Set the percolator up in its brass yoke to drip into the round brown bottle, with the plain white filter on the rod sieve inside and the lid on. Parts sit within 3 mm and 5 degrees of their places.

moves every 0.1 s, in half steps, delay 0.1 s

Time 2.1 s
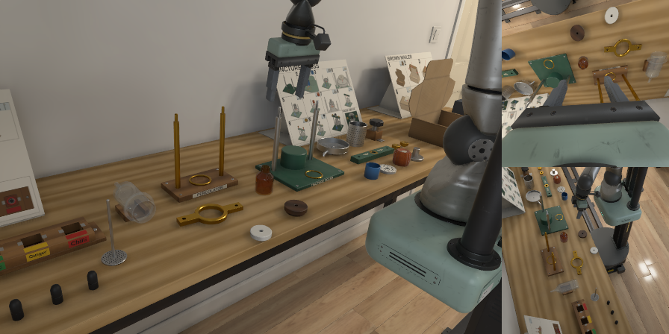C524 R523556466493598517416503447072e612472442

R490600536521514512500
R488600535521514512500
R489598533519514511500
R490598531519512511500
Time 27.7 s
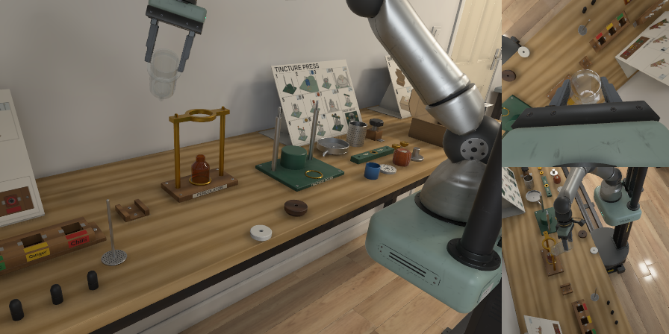C524 R458538453476595478403474496057e561498465

R529462553467518496500
R529474555467520496500
R530482558466520498500
R529488555468518499500e537500555
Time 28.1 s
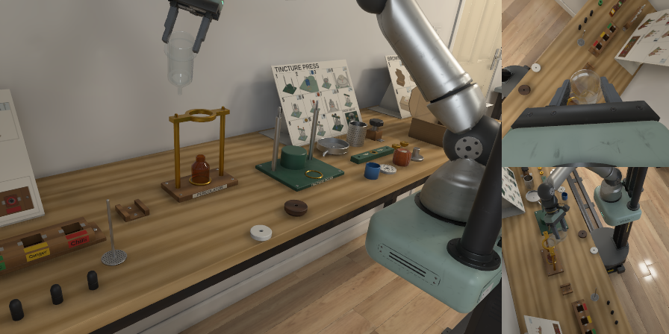C524 R464531463473588461404477514057e568496475

R523496554469518497500
R518502551467518496500
R514506546466518498500
R509512543466518498500
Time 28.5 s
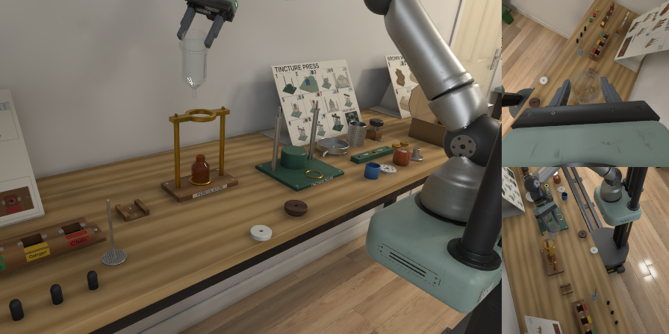C524 R470530476467575443407486535057e575497486

R506516544467520496500
R504526540469518497500
R501546529478512498500
R501562517487508499500
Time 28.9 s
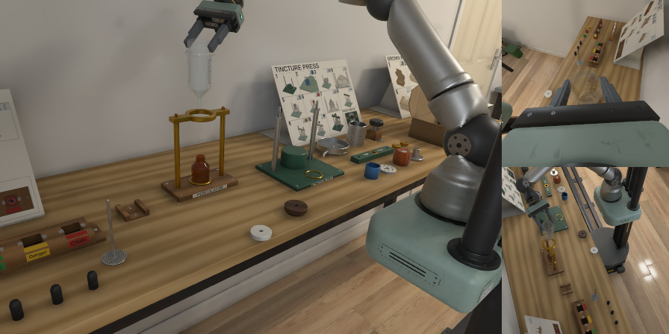C524 R471533484460562432412496548057e580501495

R500562507
R501550503
R500530500500500500500
R500512500
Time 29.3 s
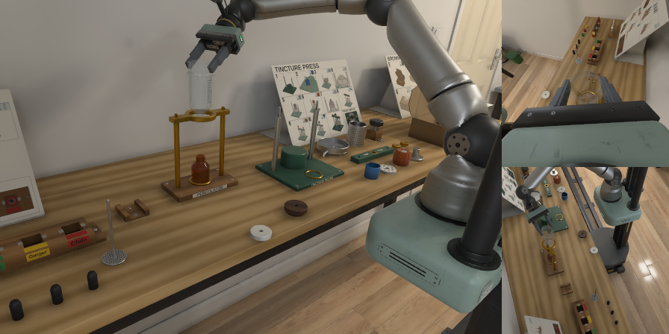C524 R471547486458558430414500551057e581504500

hold
hold
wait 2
R502512501
R502526501
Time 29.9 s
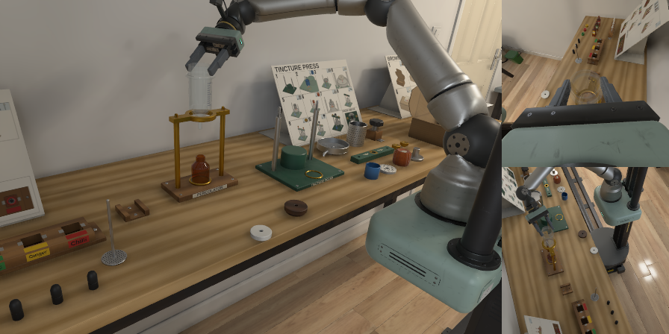C524 R471547487458558430414500551057e581504500

R502532501
R500532500501500498500
R500540500
R501550498
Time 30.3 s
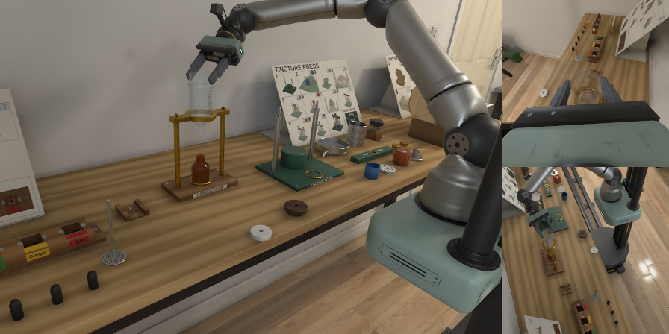C524 R471554487458558430414500551057e581506501

R500550500
R500544500e499518518
R500536500
R502530501
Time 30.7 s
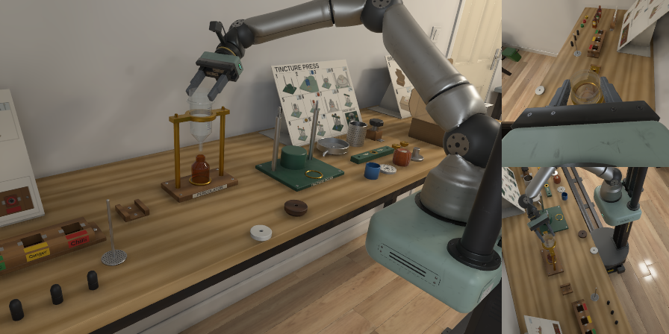C524 R471564486458558430414500551057e580509504

R500524500
R500518500
R500512500
hold
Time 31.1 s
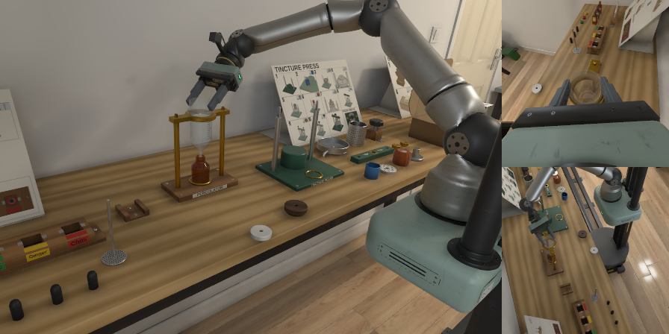C524 R471570487458558430414500551057e580511506

hold
R500502500500500500515
hold
hold
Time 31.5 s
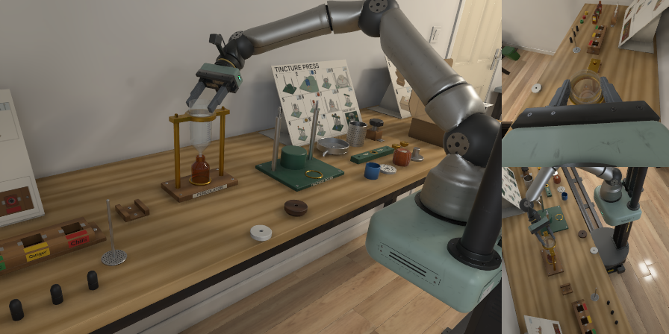C524 R471571487458558430414500551068e580511506

hold
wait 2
R505476510
R512454519502500501500
R517448515511494502500
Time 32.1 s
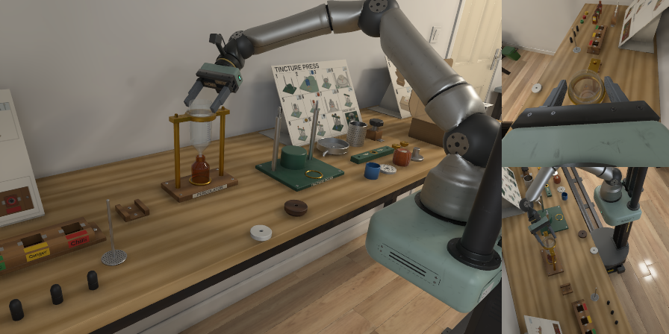C524 R471569487458558430414500551072e580511506

R517456506521488501500
R521470489528486501500
R526482476531484503500
R535492462533482504500
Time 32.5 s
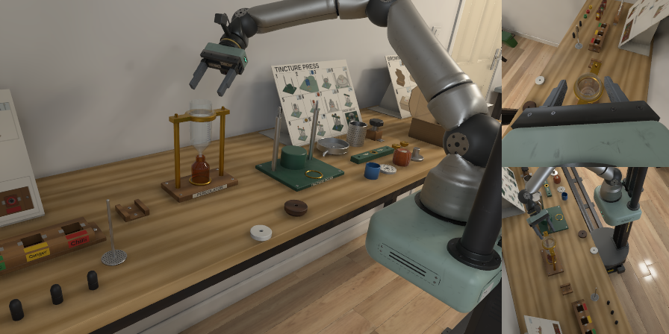C524 R476559488462567436411493545072e583503500

R540498457534482502500
R545508453534482502500
R544518452532482501500
R540526454532482501500
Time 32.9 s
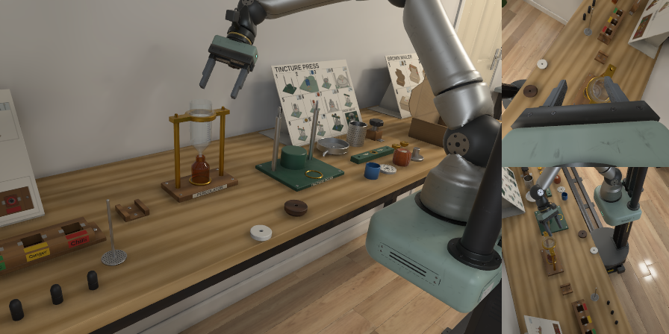C524 R483558481468579448407482531072e588491489

R536534456534482502500e519468453
R533542457534482502500
R530548458534482502500
R527550456534482502500
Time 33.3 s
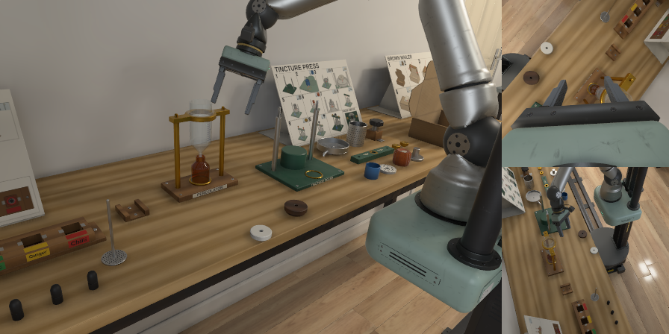C524 R492567469473591468404475510072e593484477

R526552457531482503500
R527554460532482501500
R527552460534482502500
R525550459534482502500
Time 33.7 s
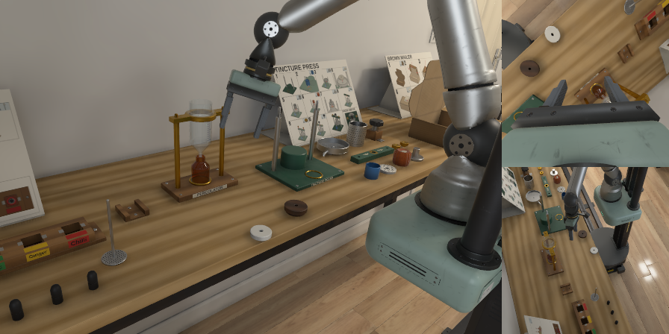C524 R498578460475596488404473490072e593480467

R525550459533482504500
R525550459533482504500
R526550457534482502500
R525550459534482502500
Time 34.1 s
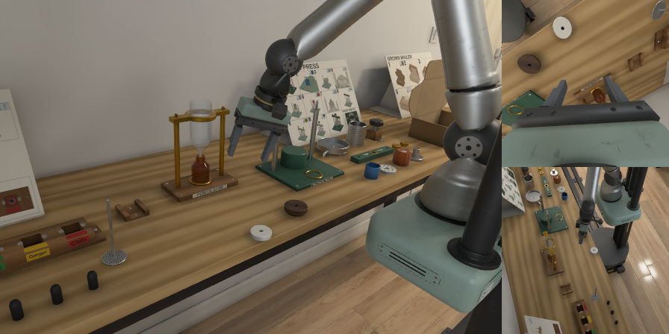C524 R504589451473596509408476470072e591478456

R525550459534482502500
R525550459534484502500
R523548458534484502500
R519544460531482503500e455522463
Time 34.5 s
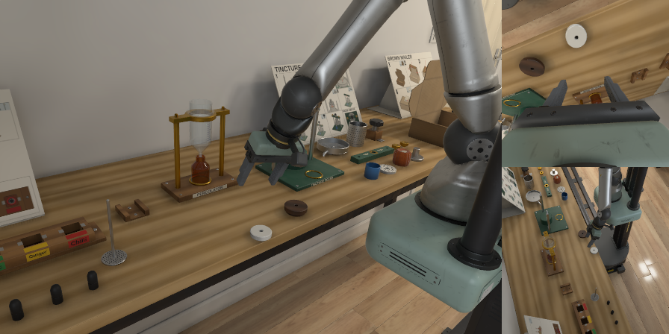C524 R509601442469591529413485453072e584480446

R517540464528484503500e453526466
R516534470524488503500
R514528473520490503500
R511520481515492502500
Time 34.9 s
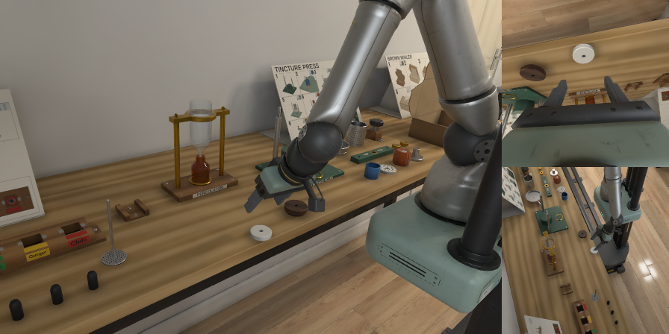C524 R513609435464583543419494442072e574485438

R507514488509494501500
R504508493504496500500
R502504497503500499500
hold
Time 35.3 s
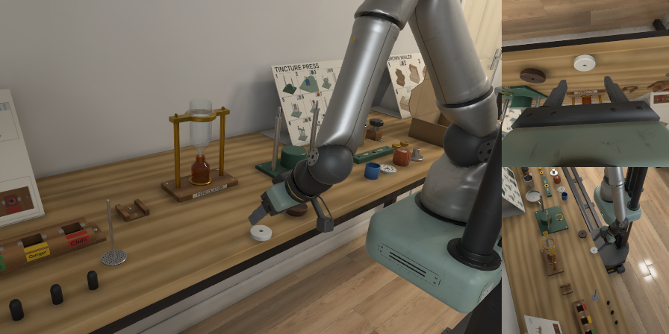C524 R515613431460578548422499437072e569488433

hold
hold
R494520506
R490540513
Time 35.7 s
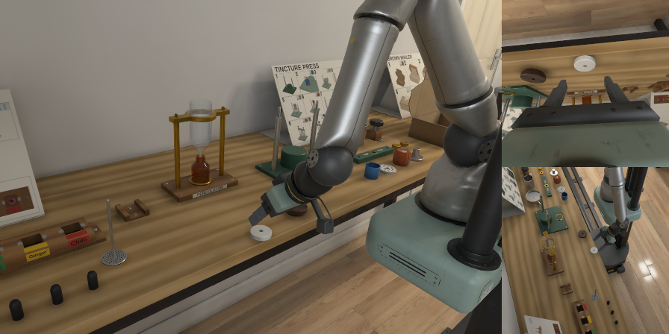C524 R515613431461578549422500437072e569488433

R487546513
R491540511
R493532508
R494524506
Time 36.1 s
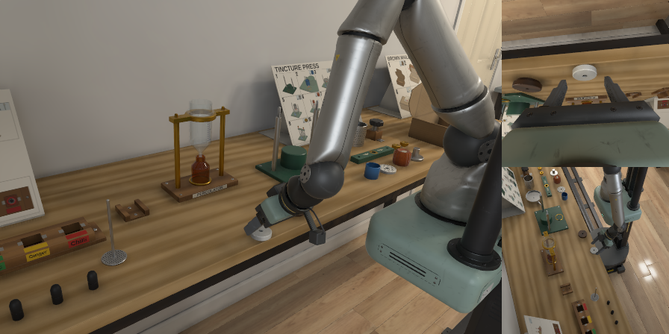C524 R513621433461578549422500437072e561494433

R498512503500498500500
R499504502
hold
hold
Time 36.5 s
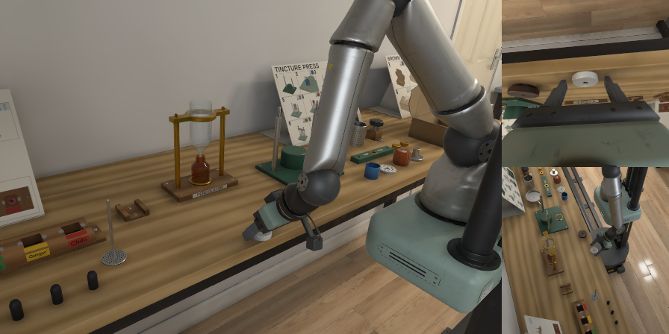C524 R512625434460578549422500437072e558496433

R500500500500500500497
hold
R500500500500500500497
hold
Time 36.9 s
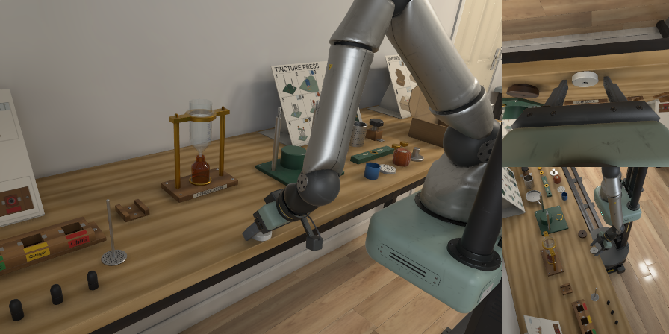C524 R512625434460578549422500437069e558496433

R500500500500500500497
hold
R500500500500500500497
hold
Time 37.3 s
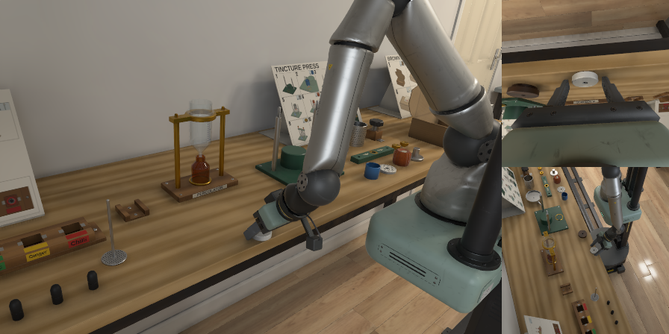C524 R512625434460578549422500437063e558496433

R500500500500500500497
hold
R500500500500500500497
hold
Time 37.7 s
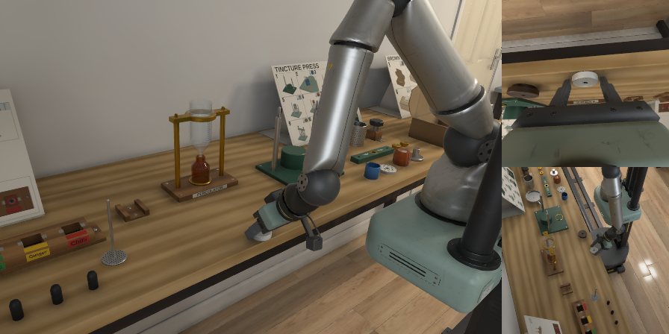C524 R512625434460578549422500437054e558496433

R500500500500500500497
hold
R500500500500500500497
hold
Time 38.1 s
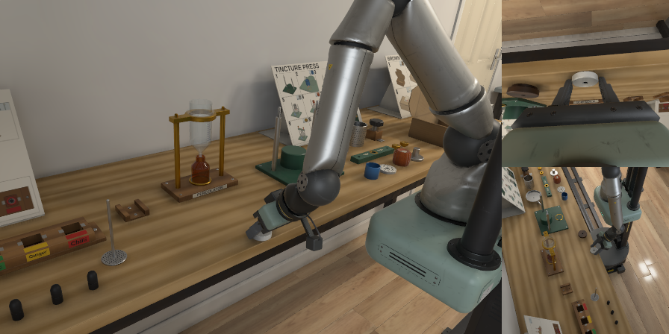C524 R512625434460578549422500437049e558496433

R500500500500500500497
hold
hold
R500500500500500500497
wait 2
R497476498
R487450494
R462438486500496500500
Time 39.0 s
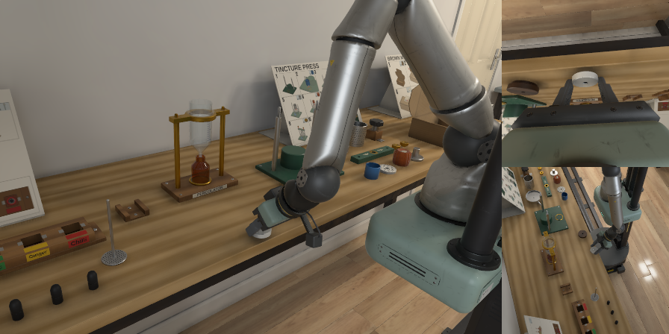C524 R512623434460578549423500437049e560495433

R433438476500490500500
R417440468500488500500
R413442466500490500500
R410444467500490500500
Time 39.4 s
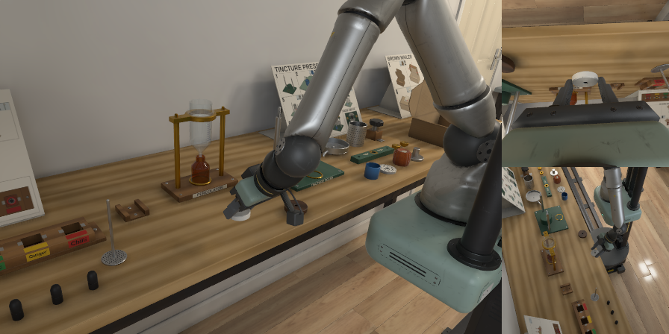C524 R497608428457578546427500432049e565491435

R410444467500488500500
R411442465499488502500
R410442464499488502500
R409446465502488501500
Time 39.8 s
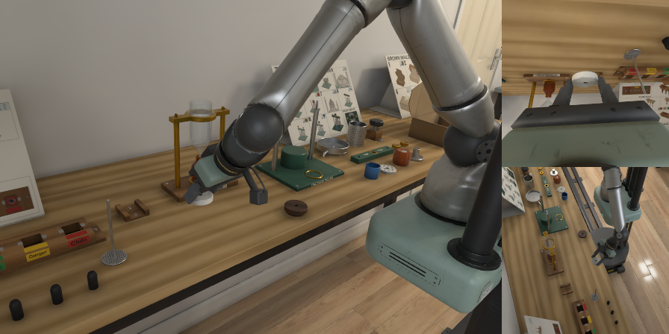C524 R479597422454578543432500427049e563492436

R406450466502486501500
R404460465500486500500
R400470465499486502500e450550498
R398486464499484502500
